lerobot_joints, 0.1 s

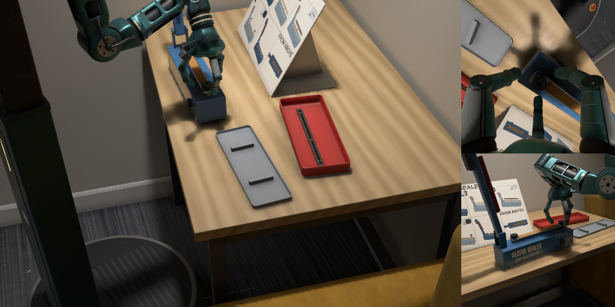R joints 0 0 109 -44 -109 -101, 358 -74 110, -5 -2 -100, 8 100 -3, 65, tips 0 -41 152, 35 20 152, -35 20 152. Torso joints 812. Base. Camera -358 -1425 1056, 39 69 -61, 85 -53 -5
{"j1.pos": -0.4, "j2.pos": 0.1, "j3.pos": 109.1, "j4.pos": -44.2, "j5.pos": -109.3, "j6.pos": -101.2, "grip.pos": 44, "thumb_x.pos": 0.0, "thumb_y.pos": -40.8, "thumb_z.pos": 152.4, "index_x.pos": 35.4, "index_y.pos": 20.4, "index_z.pos": 152.3, "middle_x.pos": -35.3, "middle_y.pos": 20.4, "middle_z.pos": 152.3, "t1.pos": 812.4, "forward.pos": 0.0, "left.pos": 0.0, "turn_left.pos": 0.0}

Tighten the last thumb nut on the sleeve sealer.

{"j1.pos": -0.4, "j2.pos": 0.1, "j3.pos": 109.1, "j4.pos": -44.2, "j5.pos": -109.3, "j6.pos": -101.2, "grip.pos": 47, "thumb_x.pos": 0.0, "thumb_y.pos": -42.5, "thumb_z.pos": 152.4, "index_x.pos": 37.7, "index_y.pos": 22.1, "index_z.pos": 152.1, "middle_x.pos": -37.8, "middle_y.pos": 22.2, "middle_z.pos": 152.1, "t1.pos": 812.4, "forward.pos": 0.1, "left.pos": 0.0, "turn_left.pos": 0.0}
